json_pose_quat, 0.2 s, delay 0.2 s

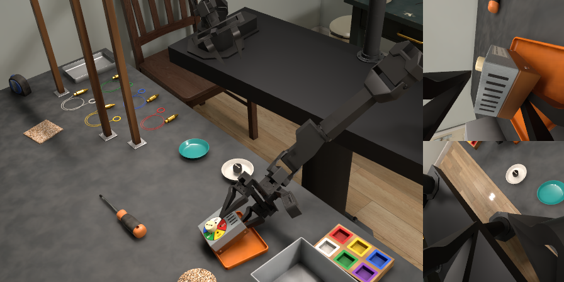R 326 -122 245, 0 55 -84, 82 -47 -31, 44. L 645 169 63, 90 -14 -42, -40 14 -91, 66. Camera 1207 769 970, -51 -59 -63, -71 70 -7
{"right": {"position": [0.326, -0.122, 0.245], "rotation": [0.254, -0.848, -0.446, -0.133], "gripper": 0.044}, "left": {"position": [0.645, 0.169, 0.063], "rotation": [0.367, -0.523, 0.660, -0.396], "gripper": 0.066}}

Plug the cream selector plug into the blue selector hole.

{"left": {"position": [0.639, 0.170, 0.072], "rotation": [0.352, -0.529, 0.678, -0.369]}}
